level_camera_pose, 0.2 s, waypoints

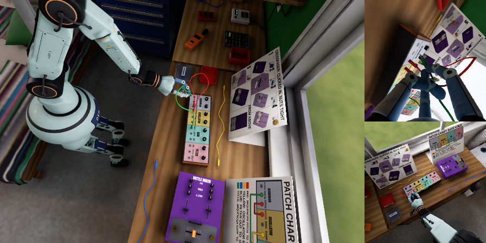R 71 755 509, 89 46 -6, 46 -89 -2, 14, tips 0 28 99, 6 6 146, -8 3 146. Base. Camera 1759, 6 90 42, 100 -6 0
R518689377589546494546411498014t500500500i500500500m500500500 B500500500

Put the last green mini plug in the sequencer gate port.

R523691376591541490541409501000i490497495m511500495
